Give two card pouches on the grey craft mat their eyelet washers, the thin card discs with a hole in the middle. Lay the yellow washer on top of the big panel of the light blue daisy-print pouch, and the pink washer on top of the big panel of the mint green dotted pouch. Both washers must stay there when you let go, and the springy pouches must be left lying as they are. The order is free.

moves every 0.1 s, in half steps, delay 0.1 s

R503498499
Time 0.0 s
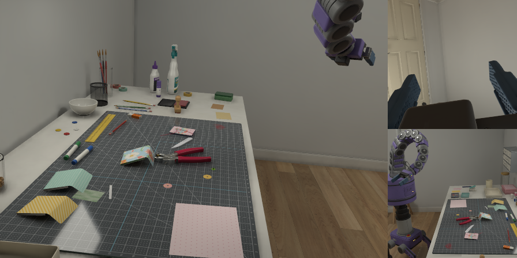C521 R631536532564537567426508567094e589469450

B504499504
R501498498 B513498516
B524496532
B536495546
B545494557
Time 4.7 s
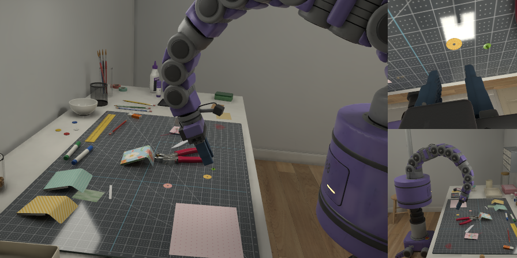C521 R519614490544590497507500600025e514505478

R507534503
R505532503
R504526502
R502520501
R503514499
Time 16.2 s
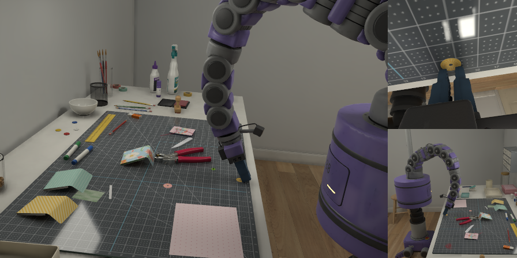C521 R549625489544590496507500600010e526510486

R500492500
R488492501
R478494501
R481500498
R495506497
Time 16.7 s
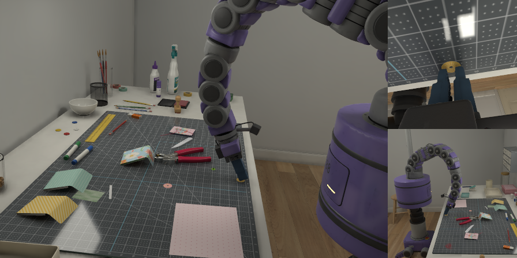C521 R545625489544590497507500600010e525509485

hold
hold
hold
R503502499
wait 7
R505504498
R507502499
R508502497
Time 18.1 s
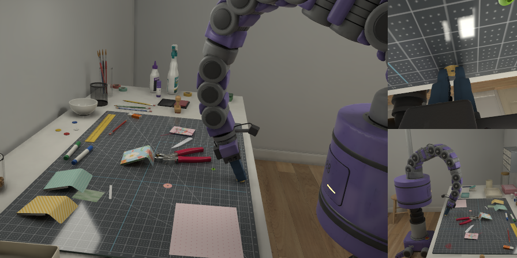C521 R545625489544590497507500600010e525510485

R510502498
R510502498
R510504498
hold
R510502498
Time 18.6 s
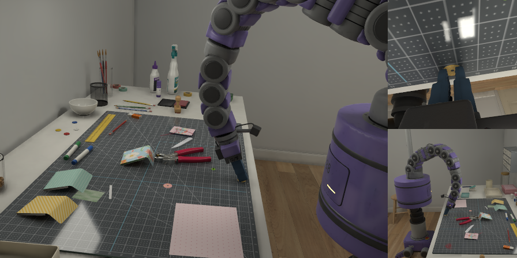C521 R546625489543590497507500600010e525510485

R510502498
R510502498
R510504498
hold
R510502498
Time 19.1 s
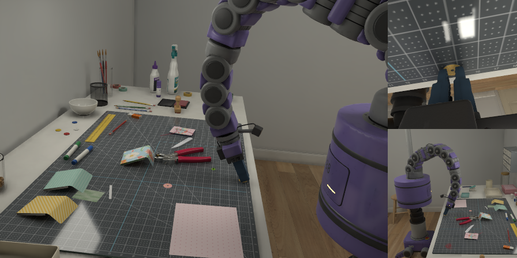C521 R548625489543590497507500600010e526510485

R510502498
hold
R509504500
R509502500
R510502498
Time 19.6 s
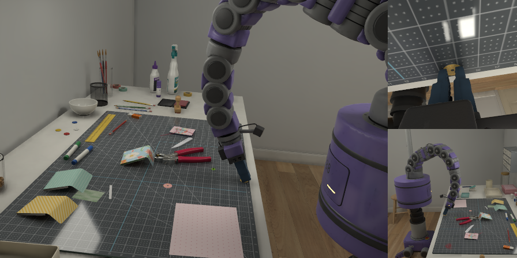C521 R549625489543590497507500600010e526510485

R509502500
R509504500
R509502500
R510502498
hold
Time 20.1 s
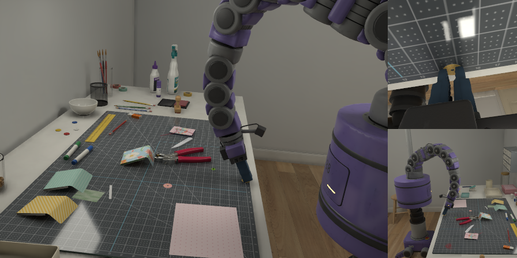C521 R550625489543590497507500600010e527509486

R510502498
hold
R510502498
R510504498
hold
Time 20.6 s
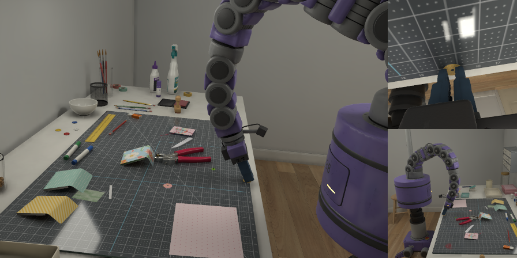C521 R551625489543590497507500600010e527509486

R510502498
hold
R510502498
hold
R508504497
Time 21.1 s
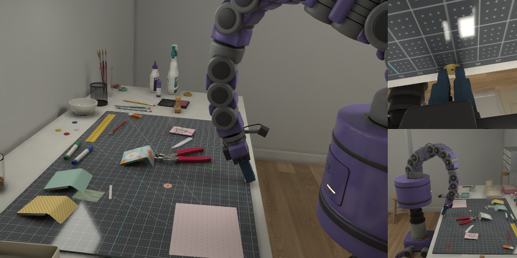C521 R552625489543590497507500600010e527509486

R510504498
R510502498
R510502498
R508504497
R508504497
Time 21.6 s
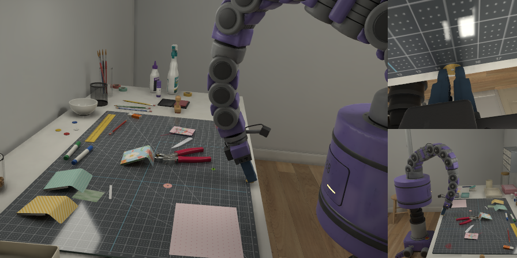C521 R553625489543590497507500600010e528509486

hold
hold
hold
hold
R507502499
R510502498
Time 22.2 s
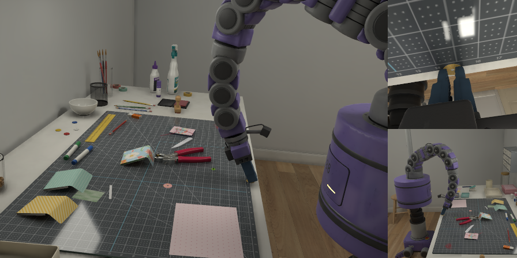C521 R554625489544590497507500600010e528509486

hold
R505504498
hold
R503502499
hold
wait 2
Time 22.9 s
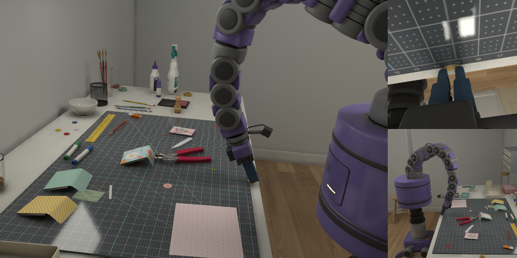C521 R555626488544590497507500600010e528510486

R501496498
R501490498
R501486498
R501484498
hold
hold
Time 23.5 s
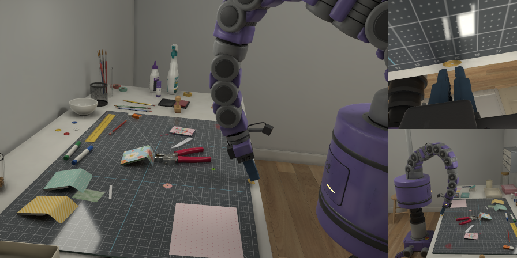C521 R555623488544590497507500600010e529507486

hold
hold
R500498500502502514524
R501500503503502528500
R506502501503500532500
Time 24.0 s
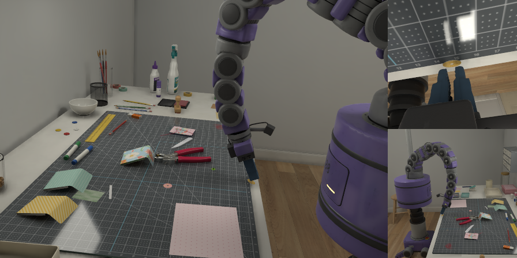C521 R554624489535594497508500600018e532505487

R507506499502500534500
R503510497501502531500
R503512497501502527500
R501512498501500516500
R502510496
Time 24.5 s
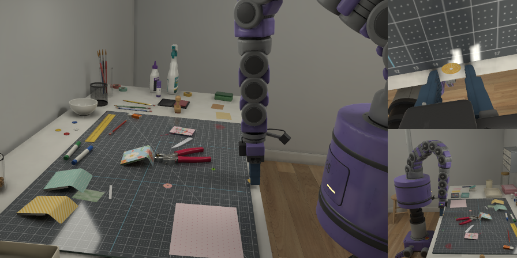C521 R555627489511599499509500600034e540505489

R501504498499500502500
R501500498
hold
hold
R501498498500500500489
hold
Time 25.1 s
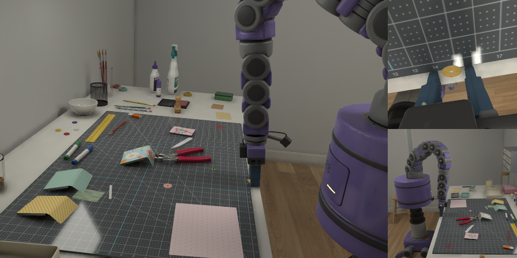C521 R555628489510599499509500600034e540506490

hold
hold
hold
hold
R503482499
R500470500502506501500
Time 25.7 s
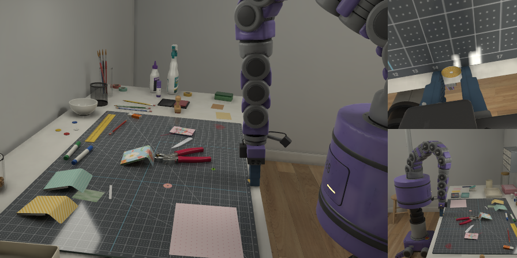C521 R555627489511599499509500600025e540505490

R496466500502524505500
R486466502503544508500
R475464506504560511500
R464464507503570512500
R456464509500572513500
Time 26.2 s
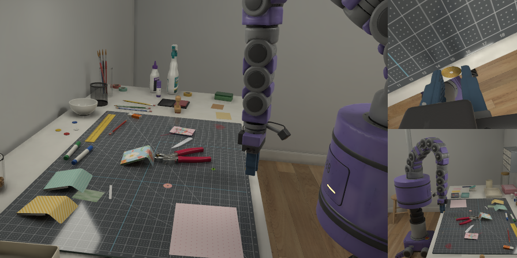C521 R550618490502600499550500587025e545495491

R447466511498572514500
R439470514498572514500
R432472515496572514500
R424474516491570514500
R422478517491570514500
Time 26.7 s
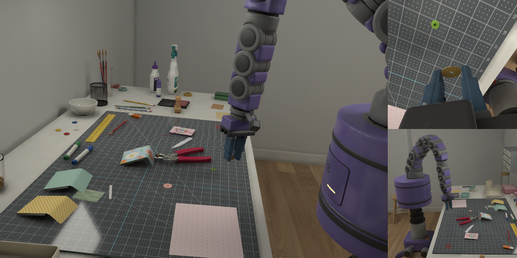C521 R532610494489599498593511535025e547488494

R415482518489570515500
R410484518487570514500
R409486520485570513500
R403488524486570516500
R404492522483570514500
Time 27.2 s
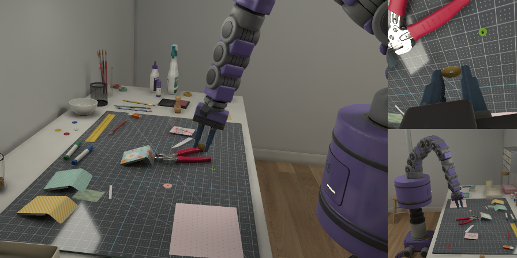C521 R507607500476597498592522469025e540489494

R404494522480570515500
R405500520480568515500
R404500522478568514500
R409502520475566515500
R413506522475566515500
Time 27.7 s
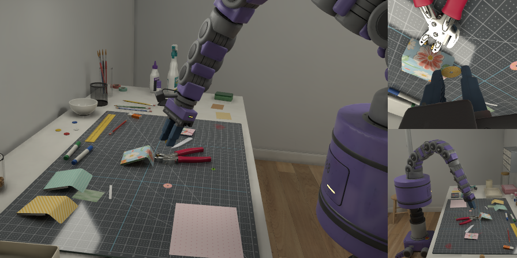C521 R481607507464593497551518416025e529496493

R423506519474562514500
R434510514474554512500
R446508512480544510500
R458508509485532509500
R471508506493516506500
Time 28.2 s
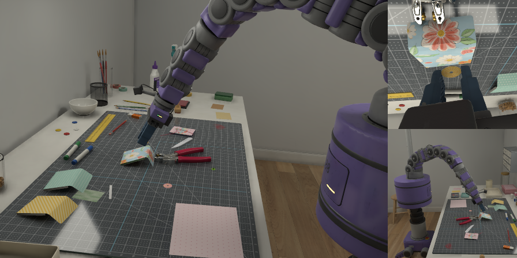C521 R463610511454589497506500400025e523506494

R481508502
R491502500
hold
hold
hold
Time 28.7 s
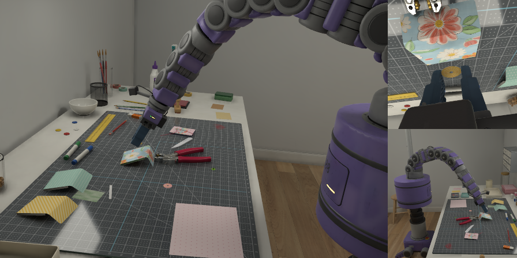C521 R460611512453588498504499400025e522508494

R496506498
R492514498
R487520499
R489522499
R494522499500502500500
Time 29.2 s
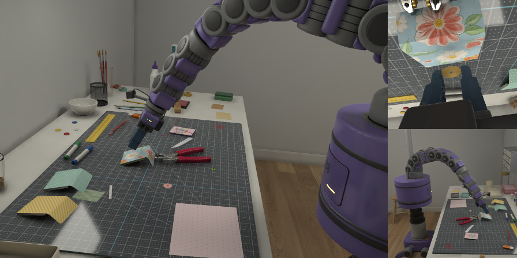C521 R458615512453588498504500400025e520512494

R498520499
R501512498
R503506499
hold
hold
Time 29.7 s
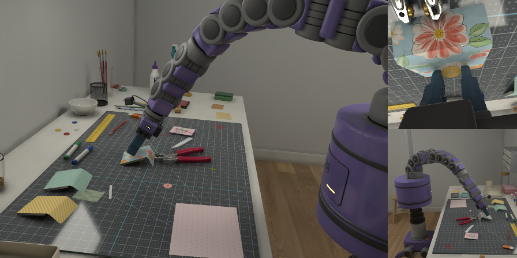C521 R457619513453588498503499400025e519517494

hold
R502496496502500501515
hold
hold
hold
R501492498
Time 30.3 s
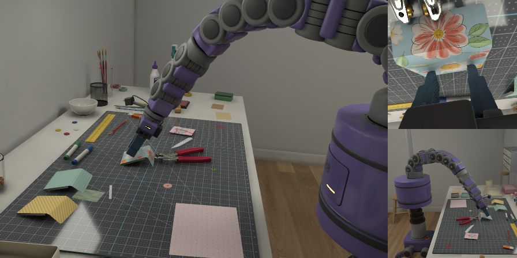C521 R457619513453588499503500400040e519517494

R500482500
R501466498
R505450498
R510444498
R517448497498500499500
